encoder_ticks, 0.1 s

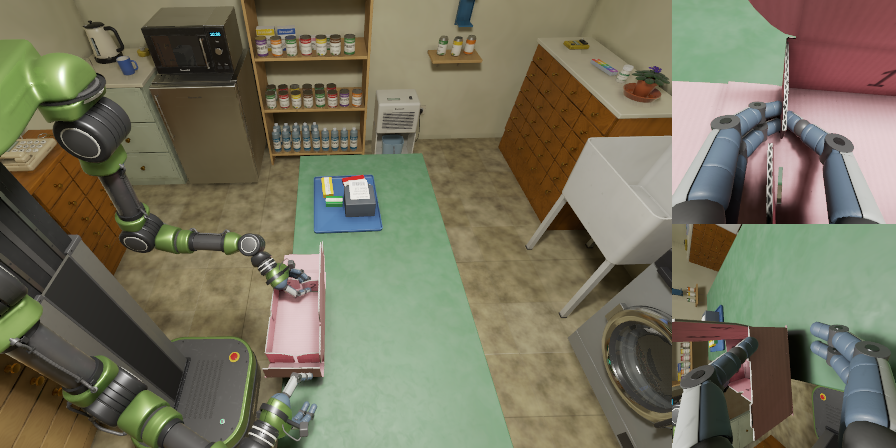R joints 27 5 89 89 -94 72, 564 -227 957, 52 60 -61, 1 -72 -69, 58, tips 0 -38 145, 12 37 147, -12 38 147. L joints -4 -13 103 51 -51 55, 538 128 866, 76 -1 -65, -1 -100 0, 0, tips 0 5 144, 12 -8 145, -12 -8 148. Torso joints 684. Base. Camera 643 -489 1870, 0 67 -74, 100 -1 -1
2355,2108,3061,3059,977,2866,58,0,-38,145,12,37,147,-12,38,147,2005,1895,3216,2632,1462,2668,0,0,5,144,12,-8,145,-12,-8,148,684,0,0,2048

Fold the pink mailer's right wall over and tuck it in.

2370,2120,2957,3086,975,2781,58,0,-38,145,12,36,146,-12,37,147,2007,1899,3188,2655,1476,2635,0,0,-22,127,12,12,136,-12,18,133,683,0,0,2048
